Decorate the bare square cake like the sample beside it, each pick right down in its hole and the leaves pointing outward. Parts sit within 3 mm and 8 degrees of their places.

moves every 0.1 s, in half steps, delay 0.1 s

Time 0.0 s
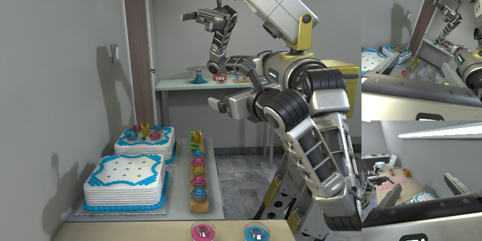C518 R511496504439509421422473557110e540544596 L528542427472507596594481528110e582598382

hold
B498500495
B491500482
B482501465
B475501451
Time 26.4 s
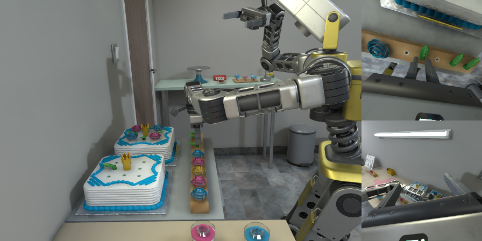C518 R547496528416509447447473580110e607544605 L511613519507600500503500600020e520556448

hold
L498502499
L500500500502500501500
hold
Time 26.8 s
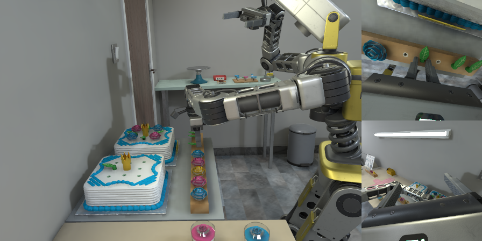C518 R547496528416509447447473580110e607544605 L511615519507600500504500600020e520557448

L500500500
L499500502500500500497
hold
L500500500500500500497
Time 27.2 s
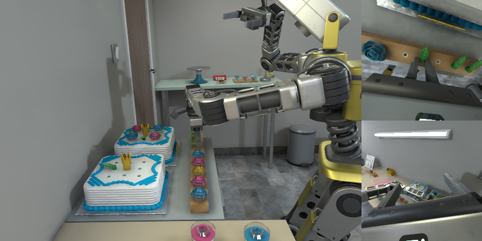C518 R547496528416509447447473580110e607544605 L511615519506600500504499600017e520557448

hold
L500500500500500500497
hold
L500500500500500500497
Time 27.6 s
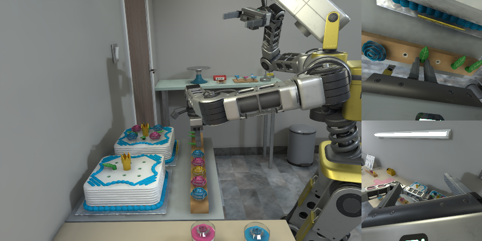C518 R547496528416509447447473580110e607544605 L511615519506600500503499600012e520557448

hold
L500496500
L500486500
L500472500500500500496
L500460500500502500508
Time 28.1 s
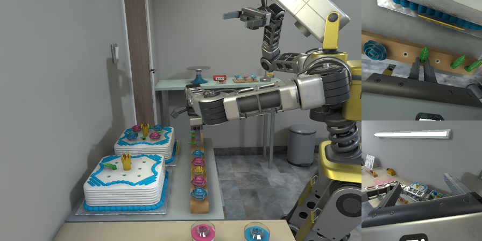C518 R547496528416509447447473580110e607544605 L511613519506600500504499600012e520556448

L497448495500510500500
L488434484500534500500
L477430470500556500500
L468442459499566502500
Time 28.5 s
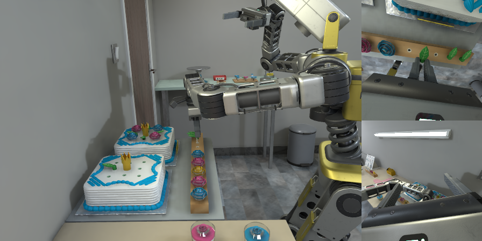C518 R547496528416509447447473580110e607544605 L510602517506600500516499599012e519550446

L462458451499570502500
L459472448500570500500
L459480448500570500500
L460486451499570502500
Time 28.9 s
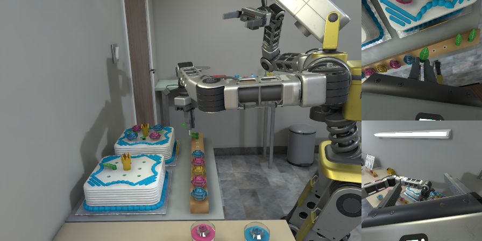C518 R547496528416509447447473580110e607544605 L502592507504600497563499578012e517545439

L462490451501570502500
L464494452502570501500
L464494454500572500500
L464496454500572500500
